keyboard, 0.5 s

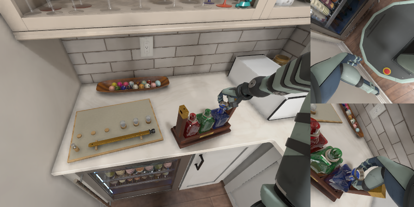R 324 465 456, 10 100 2, -31 1 95, 34, tips 13 15 104, 20 63 105, 6 62 105, -9 36 47. L -177 1082 -157, 16 79 -59, 21 -61 -77, 81, tips 13 10 103, 18 -89 104, 3 -89 105, -11 -90 102. Base. Head -15 45. Camera 1562, 0 71 71, 100 0 0

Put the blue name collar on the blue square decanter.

R> a1 f34 w1 x15
